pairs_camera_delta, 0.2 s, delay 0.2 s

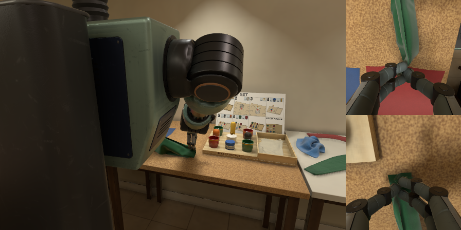R 103 171 1053, 1 96 27, -36 26 -89, 0, tips 0 -15 144, 12 1 144, -12 -2 145. L -75 96 1093, 3 96 27, -36 27 -89, 0, tips 0 9 146, 12 -1 147, -12 -2 146. Base. Camera 510, -2 -96 -28

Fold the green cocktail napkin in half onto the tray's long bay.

R: position x=+0 y=-1 z=-2 thumb thumb_x=+0 thumb_y=+4 thumb_z=-1 index index_x=+0 index_y=-2 index_z=+0 middle middle_x=+0 middle_y=-3 middle_z=-2 | L: position x=-1 y=+2 z=-1 rotation rx=-0.6 ry=-0.1 rz=+0.4 thumb thumb_x=+0 thumb_y=-9 thumb_z=-4 index index_x=+0 index_y=+8 index_z=-4 middle middle_x=+0 middle_y=+5 middle_z=-3 | base forward=+0 left=+0 turn_left=+0.0
